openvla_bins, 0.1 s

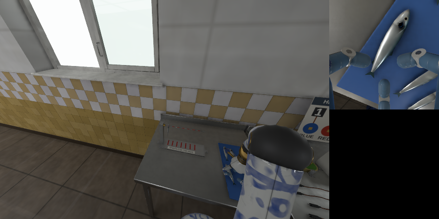R 401 384 639, 0 84 54, 99 6 -9, 42, tips 0 -29 132, 25 14 132, -25 15 132. Base. Camera 1578, 0 -84 -54

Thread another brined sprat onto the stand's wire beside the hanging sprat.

128 132 131 128 128 128 75 128 128 128 128 128 128 128 128 128 128 128 128
